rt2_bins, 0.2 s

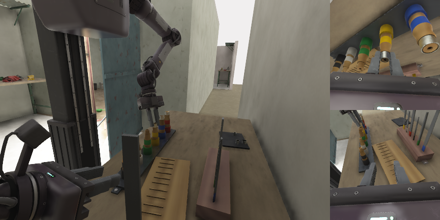R 303 -295 162, 16 91 -37, 98 -18 0, 38. L 230 119 115, 32 -26 -91, 63 77 1, 19. Base. Camera 505 -513 379, -33 90 -28, 94 34 2

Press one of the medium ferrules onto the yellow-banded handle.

0 128 128 128 128 128 128 168 128 128 127 128 128 128 255 128 128 128
